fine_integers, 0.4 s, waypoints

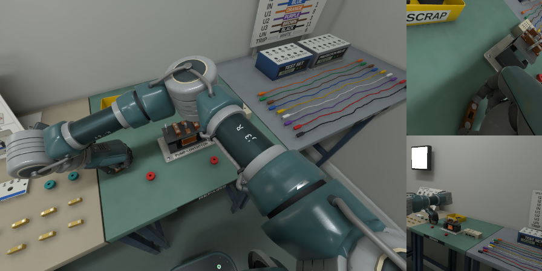R 448 128 15, 1 0 -100, 43 -90 0, 24, tips 15 19 124, 14 72 125, 6 43 66, -10 40 58, -21 40 53. Base. Camera 125 -24 483, 59 -20 -78, -32 -95 0
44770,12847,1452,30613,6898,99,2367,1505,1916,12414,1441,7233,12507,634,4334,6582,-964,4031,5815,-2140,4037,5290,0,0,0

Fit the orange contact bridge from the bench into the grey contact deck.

45014,10947,6326,30072,8966,85,901,1674,3935,12005,1715,5259,12021,634,4436,6281,-1064,4181,5622,-2121,4091,5208,-11,6,-2
